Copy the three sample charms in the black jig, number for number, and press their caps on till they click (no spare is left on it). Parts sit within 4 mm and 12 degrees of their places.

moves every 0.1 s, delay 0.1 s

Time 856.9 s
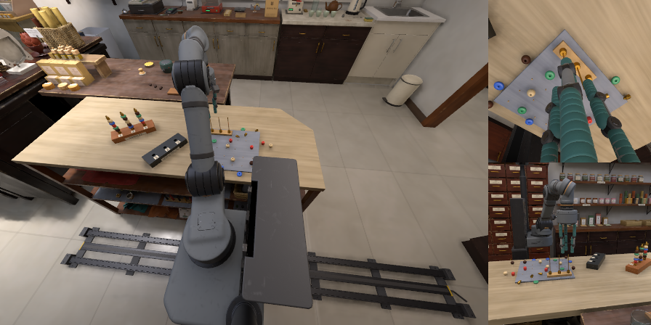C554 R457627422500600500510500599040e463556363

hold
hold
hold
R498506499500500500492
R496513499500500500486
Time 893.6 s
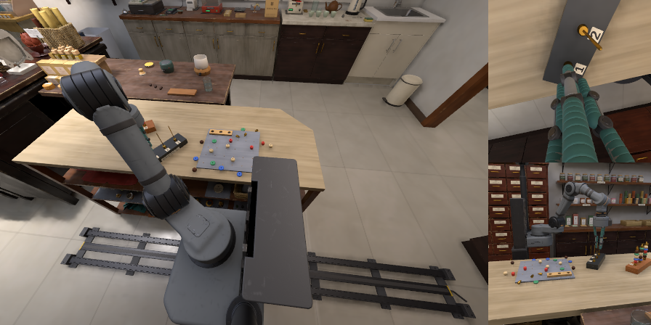C554 R388644376500600499591500540020e420549331

R500510500501500500510
hold
hold
hold
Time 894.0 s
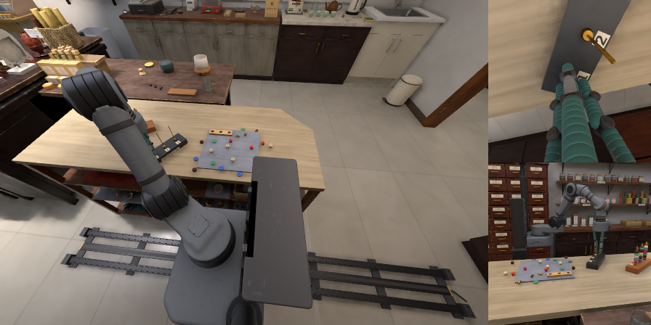C554 R388650376500600500591500541028e419550333

hold
hold
R500493500
R500484500
R501469500
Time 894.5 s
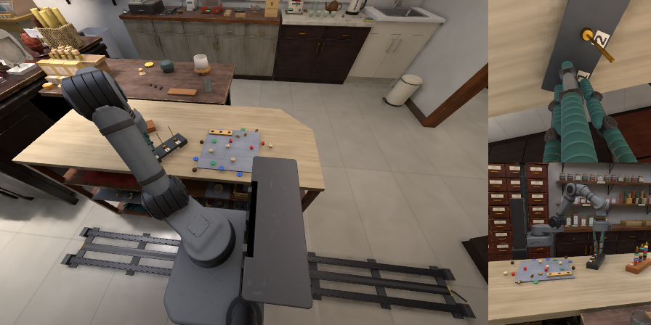C554 R388648376500600500591500541030e419550332

R501458500500500500512
R503454499
R508457498
R520472497
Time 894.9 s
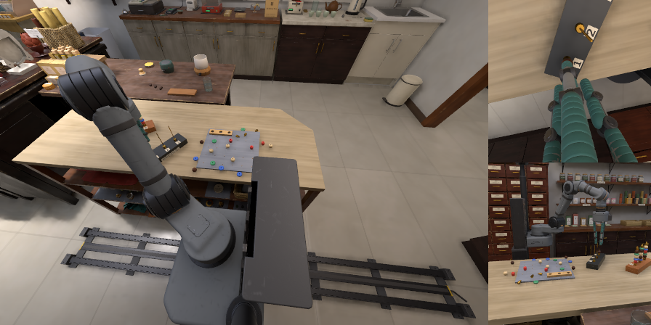C554 R388632376500600501591500540033e423547329

R533490496
R543505496
R547513495
R549517494
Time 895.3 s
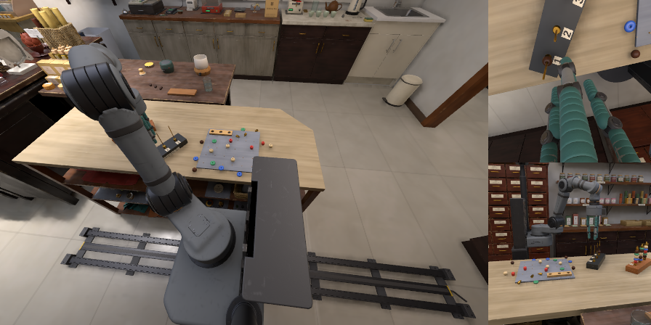C554 R401626374499600501591500540042e432543324

R549518494
R549519494
R549519494e523497496
R549520495
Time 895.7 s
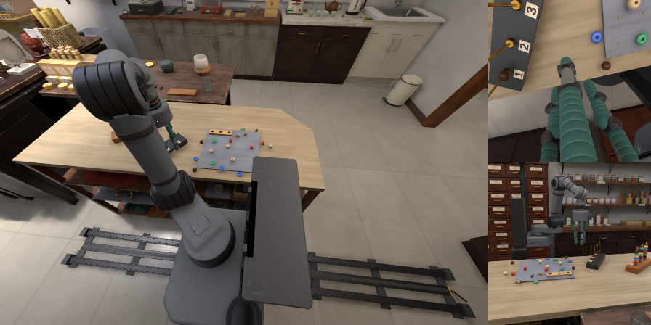C554 R423634371499600500591501541042e442540319

R549520495
R548521494
R547521494
R543520495
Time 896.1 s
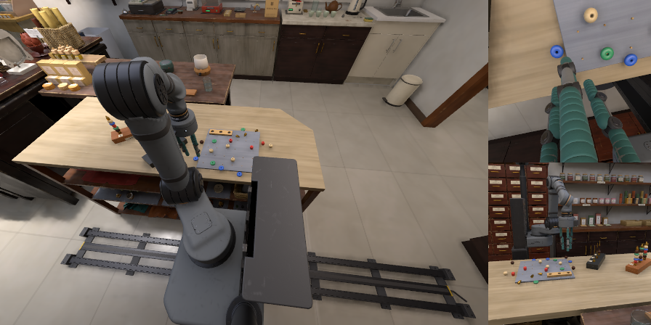C554 R444643369499600500591501541042e451539318

R536518496
R523514497500500498500
R511509498
R504504499
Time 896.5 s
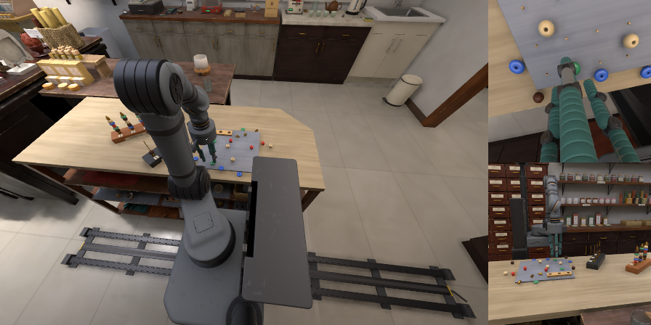C554 R459651367499600500591501541042e457539321

hold
hold
hold
R499503500500500500493
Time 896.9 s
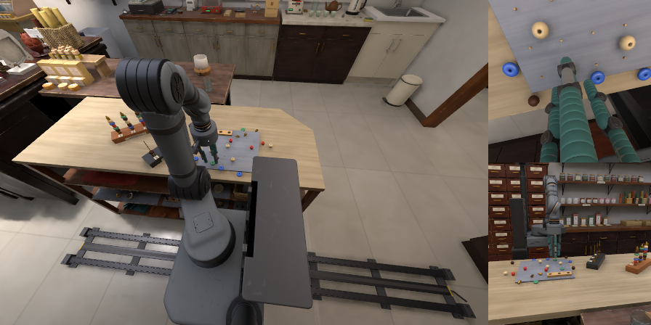C554 R461652367500600500591500541042e457539322

R500507500
R500511500
R500513500
R500512500
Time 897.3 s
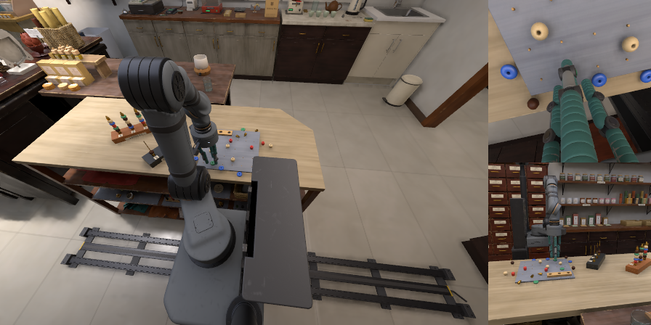C554 R461655367500600500591500541035e457540324

R500510500
R500507500
R500504500
hold
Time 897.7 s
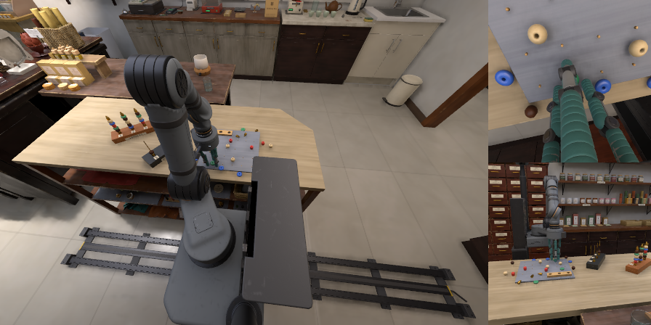C554 R461659367500600500591500541035e458540328

hold
R500501500500500500490
R500501500500500500490
R500500500500500500490
R500500500500500500490
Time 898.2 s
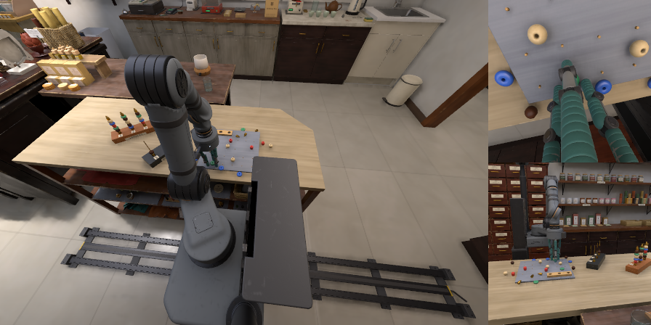C554 R461660367500600500591500541031e458540329

R500500500500500500489
hold
hold
hold
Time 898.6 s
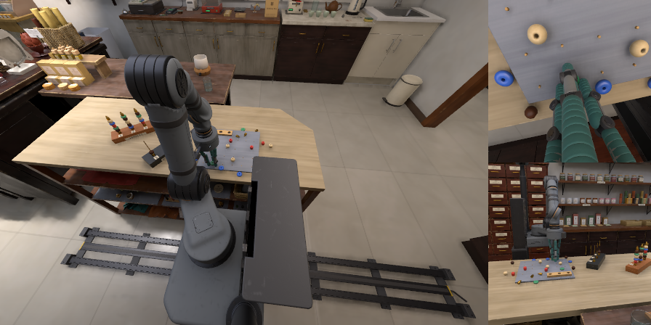C554 R461660366500600500591500541024e458540328

hold
R500495500
R499489500
R492481501
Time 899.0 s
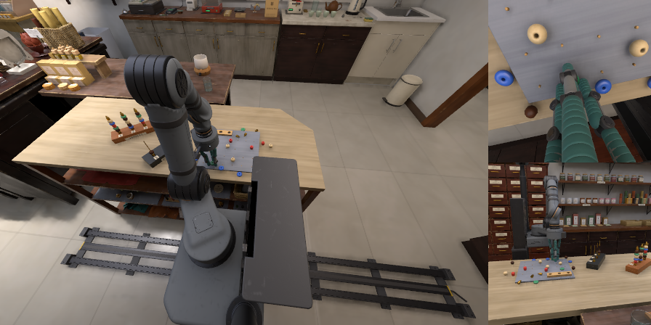C554 R461659366500600500591500541024e458540327

R483475502
R470474503
R460476505
R455477506
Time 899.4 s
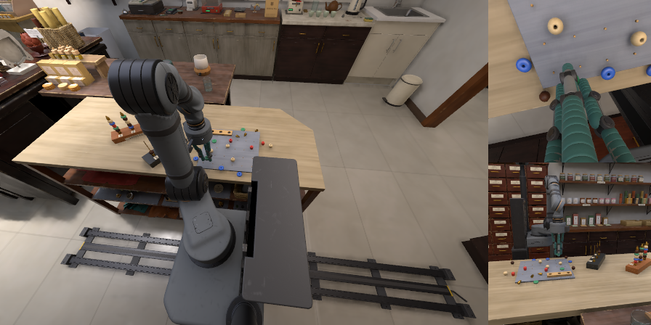C554 R453649367500600500591500540024e454539320

R452477505
R452478505
R452478505
R452478506
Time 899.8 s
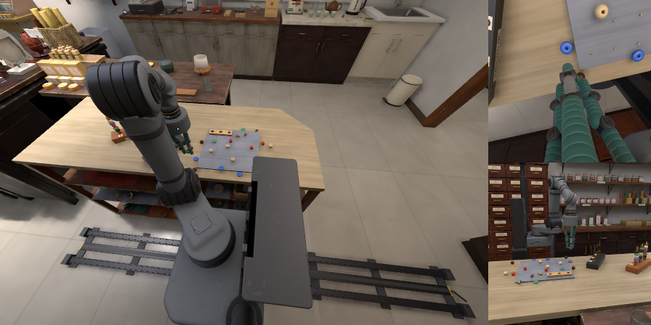C554 R434639370501600500591499540024e446539318

R452478506
R453478505
R453478505500500501500
R452479506
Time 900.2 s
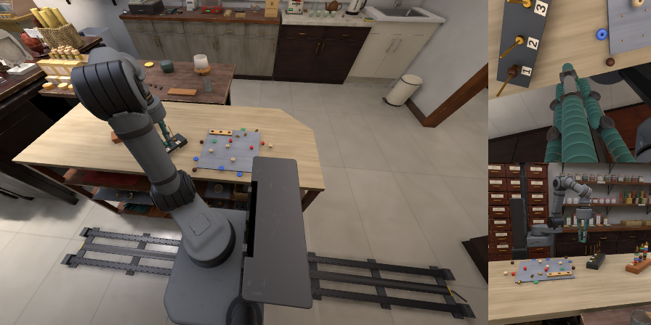C554 R413629373501600500591499541024e438541321

R453479506
R459483505
R466489504
R479496503
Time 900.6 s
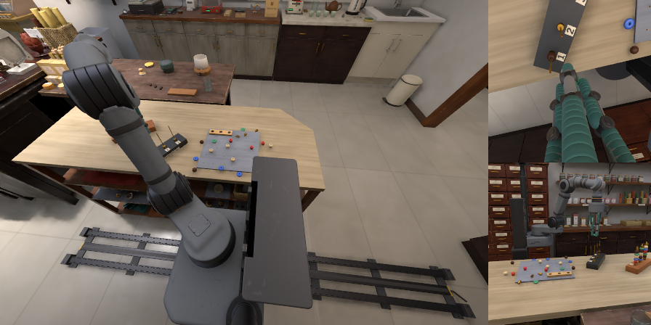C554 R394620375501600500591499540024e427545327

R490500501
R497501501
R499500500500500501500
hold
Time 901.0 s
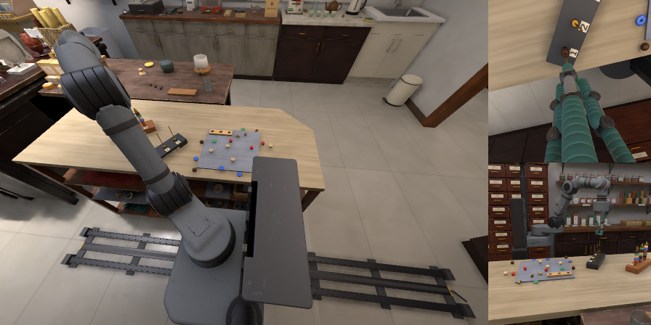C554 R388619376501600500591499540024e424547329

hold
R500504500
R500509500
R499514501
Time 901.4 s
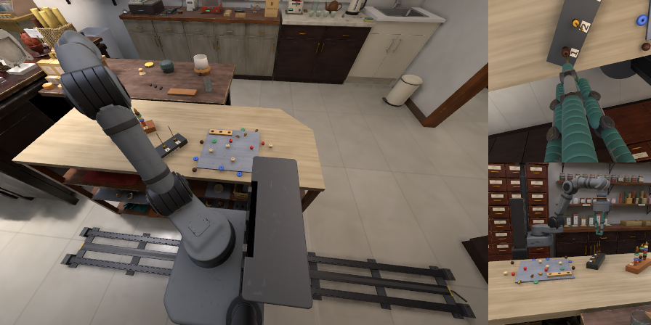C554 R388619376500600500591500540024e424547329

R499519501
R499521500
R500521500
R500525500
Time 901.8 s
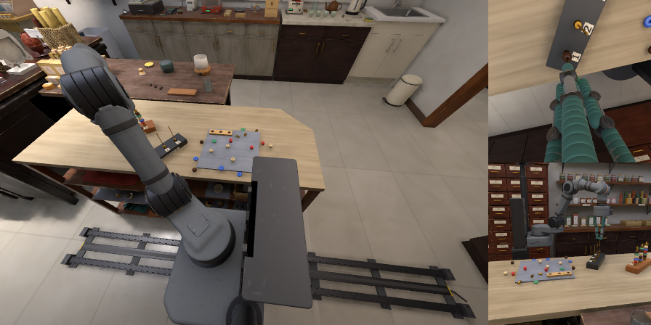C554 R388627376500600500591500540024e423547329

R500530500
R499531500
R500527500
R500518500
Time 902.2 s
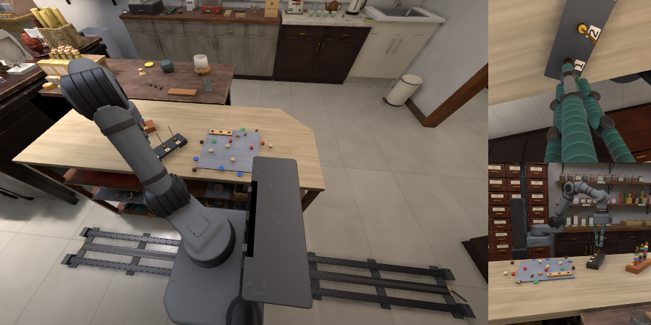C554 R388640376500600500591500540024e421548331

R500509500500500500510
R500503500
hold
hold
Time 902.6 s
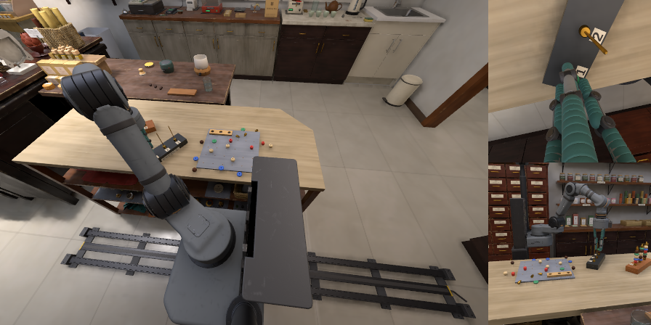C554 R388645376500600499592500540028e420549332

hold
R500500500
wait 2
R500493500
R500484500
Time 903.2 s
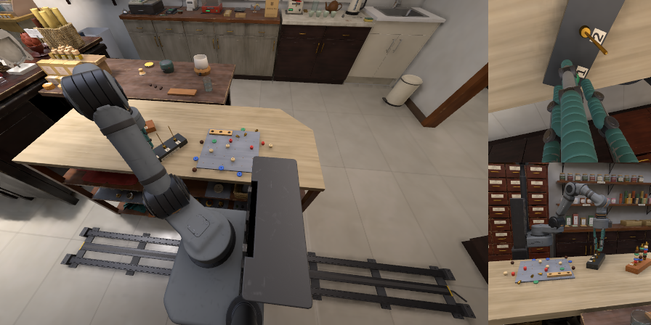C554 R388645376500600500591500540034e420549332

R500472500
R502462500500500500508
R507460501
R515466504
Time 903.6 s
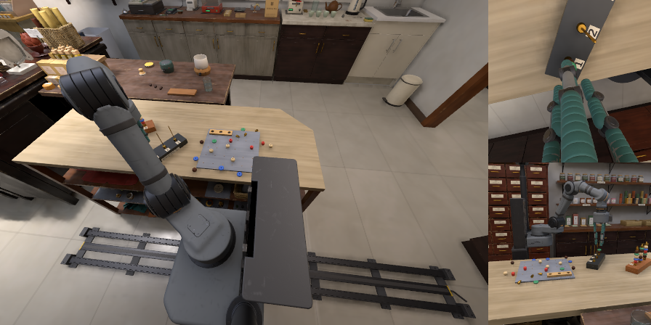C554 R388633376500600500591500540034e422547329

R527482508
R538497512
R545506513
R547510514
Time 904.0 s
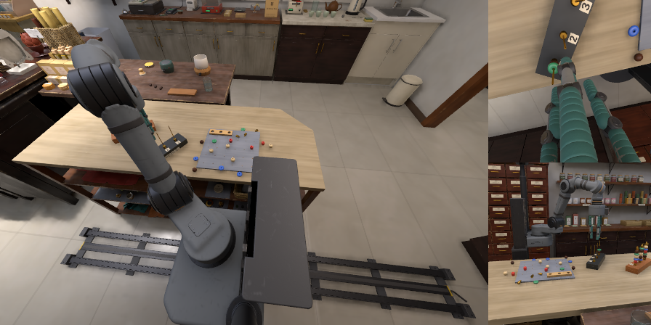C554 R399624379500600500591500540042e430545329

R547512514
R547513514
R548513514
R547513513
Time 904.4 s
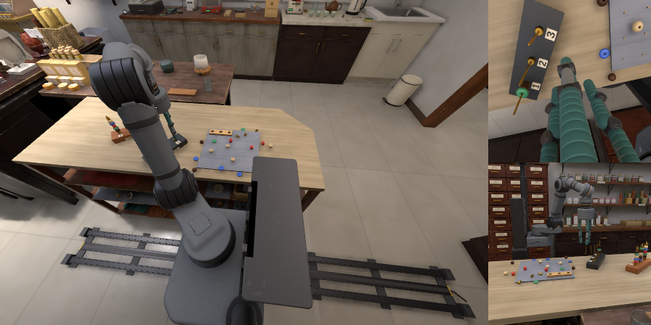C554 R419629385499600500591501540042e440543331

R547513513
R547514514
R547515514
R547515514
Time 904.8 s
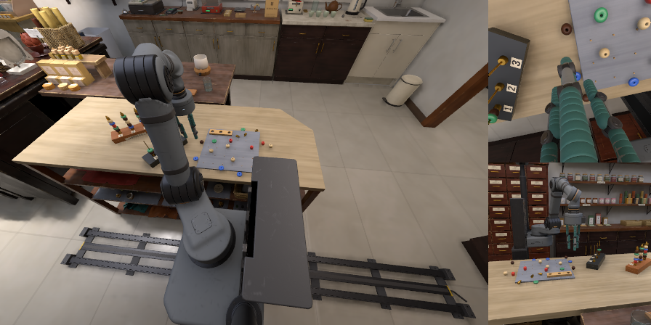C554 R440635391499600499591501540042e449543336

R547515513501500499500
R547515513
R546515514
R546515514
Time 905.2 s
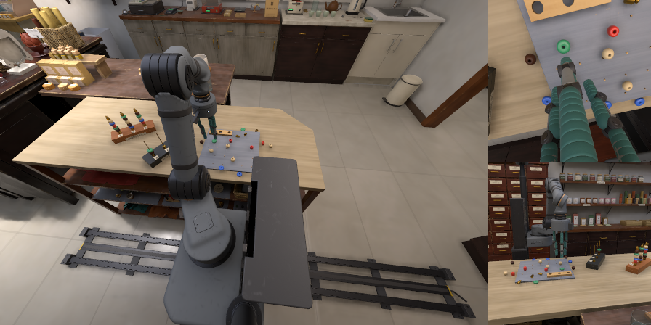C554 R461642397500600500591500541042e459545343

R541515512
R534514509
R521511506
R510507503
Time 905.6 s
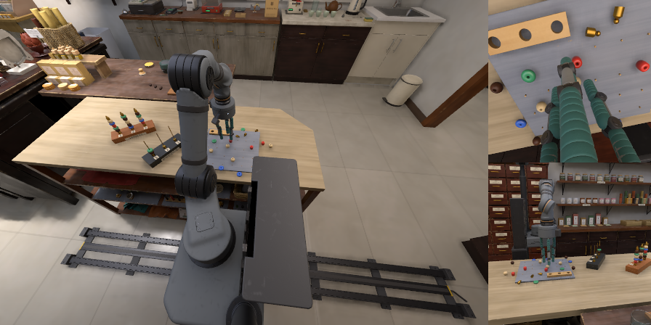C554 R478649402499600500591501541042e469548350

R503504501
hold
hold
hold
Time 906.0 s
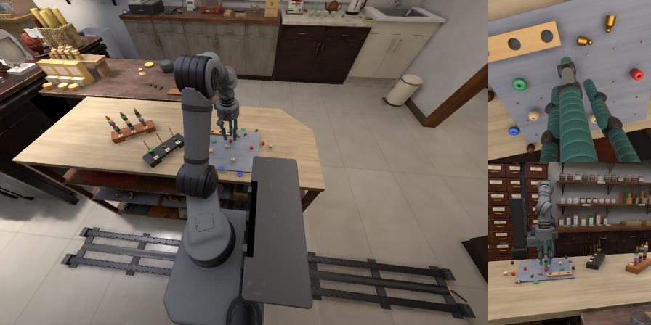C554 R481651403500600500591500541042e470549352

R500502501500500500486
R500506501
R500511501
R499514501
